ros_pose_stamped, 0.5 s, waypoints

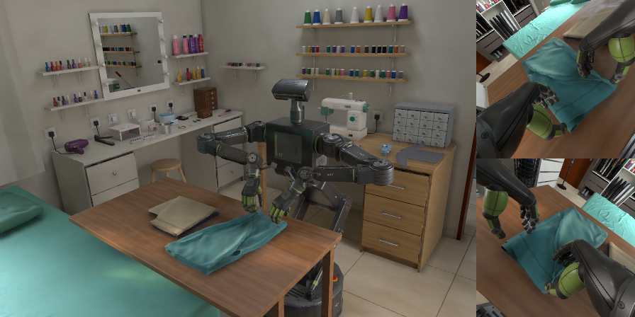R 376 28 845, -10 19 -98, 97 24 -5, 48, tips 15 15 124, 21 78 126, 4 78 126, -13 78 122, -28 81 110. L 388 159 848, -12 -18 -98, -94 34 5, 48, tips 15 -16 124, 21 -78 126, 4 -78 125, -13 -78 121, -28 -81 109. Base. Camera 1559 1021 1644, -69 -64 -34, -67 74 -5
right_pose: {position: {x: 0.3765, y: 0.0279, z: 0.8450}, orientation: {x: -0.614, y: -0.782, z: -0.044, w: 0.096}}
right_gripper: {position: 0.0482}
right_thumb: {thumb_x: 0.0146, thumb_y: 0.0150, thumb_z: 0.1243}
right_index: {index_x: 0.0210, index_y: 0.0782, index_z: 0.1257}
right_middle: {middle_x: 0.0042, middle_y: 0.0782, middle_z: 0.1256}
right_ring: {ring_x: -0.0128, ring_y: 0.0781, ring_z: 0.1215}
right_little: {little_x: -0.0280, little_y: 0.0807, little_z: 0.1096}
left_pose: {position: {x: 0.3883, y: 0.1594, z: 0.8480}, orientation: {x: 0.572, y: -0.813, z: 0.041, w: 0.100}}
left_gripper: {position: 0.0475}
left_thumb: {thumb_x: 0.0149, thumb_y: -0.0155, thumb_z: 0.1243}
left_index: {index_x: 0.0211, index_y: -0.0779, index_z: 0.1255}
left_middle: {middle_x: 0.0039, middle_y: -0.0782, middle_z: 0.1251}
left_ring: {ring_x: -0.0127, ring_y: -0.0784, ring_z: 0.1213}
left_little: {little_x: -0.0279, little_y: -0.0806, little_z: 0.1092}
base: {forward: 0.0000, left: 0.0000, turn_left: 0.000}

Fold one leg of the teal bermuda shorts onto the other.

right_pose: {position: {x: 0.3792, y: 0.0271, z: 0.8024}, orientation: {x: -0.622, y: -0.777, z: -0.072, w: 0.057}}
right_gripper: {position: 0.0483}
right_thumb: {thumb_x: 0.0147, thumb_y: 0.0150, thumb_z: 0.1243}
right_index: {index_x: 0.0210, index_y: 0.0779, index_z: 0.1257}
right_middle: {middle_x: 0.0043, middle_y: 0.0778, middle_z: 0.1255}
right_ring: {ring_x: -0.0128, ring_y: 0.0783, ring_z: 0.1216}
right_little: {little_x: -0.0280, little_y: 0.0804, little_z: 0.1096}
left_pose: {position: {x: 0.3883, y: 0.1535, z: 0.8023}, orientation: {x: 0.571, y: -0.816, z: 0.068, w: 0.061}}
left_gripper: {position: 0.0478}
left_thumb: {thumb_x: 0.0150, thumb_y: -0.0153, thumb_z: 0.1243}
left_index: {index_x: 0.0210, index_y: -0.0781, index_z: 0.1255}
left_middle: {middle_x: 0.0040, middle_y: -0.0782, middle_z: 0.1250}
left_ring: {ring_x: -0.0127, ring_y: -0.0786, ring_z: 0.1213}
left_little: {little_x: -0.0279, little_y: -0.0807, little_z: 0.1091}
base: {forward: 0.0001, left: 0.0000, turn_left: 0.000}
